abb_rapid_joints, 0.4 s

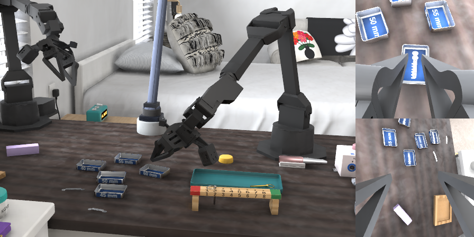R joints 51 -12 110 2 47 135, 313 -146 945, 34 46 -82, 92 0 39, 66. L joints 32 20 109 -126 -49 -105, 368 133 768, -12 -64 -76, -98 19 0, 19. Camera 1508 486 1203, -93 -24 -26, -26 97 2
T_ROB_R: MoveAbsJ [51.4,-12.0,110.1,1.8,46.7,134.8], vmax, fine, tool0;
T_ROB_R: g_MoveTo 66.0;
T_ROB_L: MoveAbsJ [31.8,19.8,109.1,-125.9,-48.8,-105.3], vmax, fine, tool0;
T_ROB_L: g_MoveTo 19.0;

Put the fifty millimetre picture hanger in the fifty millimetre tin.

T_ROB_L: MoveAbsJ [32.2,20.4,109.4,-126.9,-47.2,-104.5], vmax, fine, tool0;
